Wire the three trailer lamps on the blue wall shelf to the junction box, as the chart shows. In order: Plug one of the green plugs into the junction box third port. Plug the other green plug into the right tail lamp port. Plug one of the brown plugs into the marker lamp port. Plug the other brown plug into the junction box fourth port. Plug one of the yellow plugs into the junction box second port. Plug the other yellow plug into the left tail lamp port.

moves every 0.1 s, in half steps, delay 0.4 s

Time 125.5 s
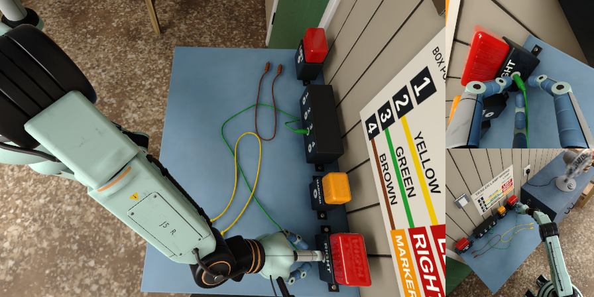C567 R549645249586551501449586500031t500476646i521512647m480512647e447553290

R471460575503482505500t500498501i501500501m498501501
R477470589503476505500t500499501i502501501m498501501
R480480595503474505500
R488488599504472504500
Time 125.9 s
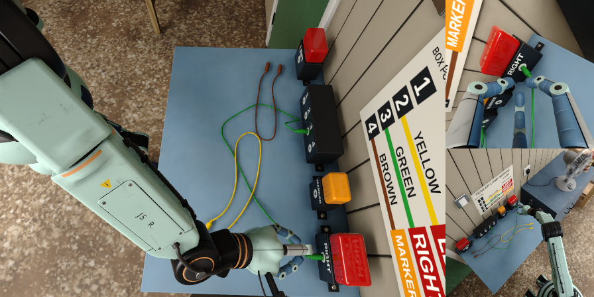C567 R542636253585552502448585499024t500480646i517510646m483510646e444542292

R491492601504470504500
R492496603504468504500
R493498601506468502500
R496502601506468502500
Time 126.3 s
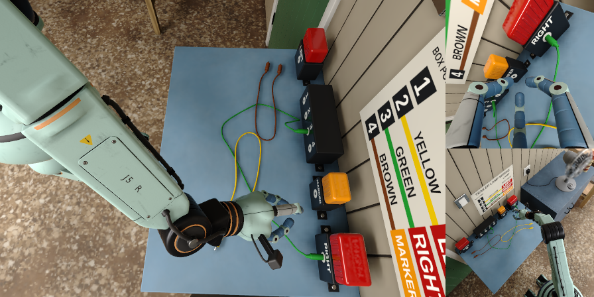C567 R536630273582555517446584492025t500479646i518510646m482510646e441531298

R499504601504466501500
R501506602503466500500
R501508602503466500500
R502510600503464500500
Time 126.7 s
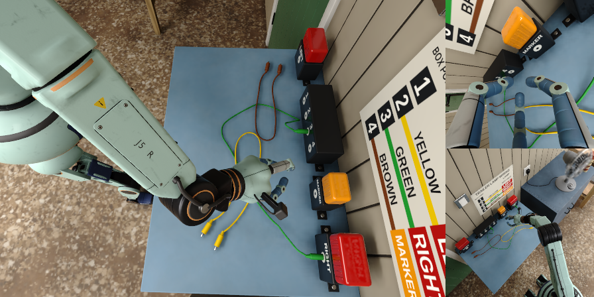C567 R534629295575556537447583482025t500479647i518510647m482510646e442527304

R505510597504464498500
R506514599504466498500
R506516599503466497500
R508518600503464497500
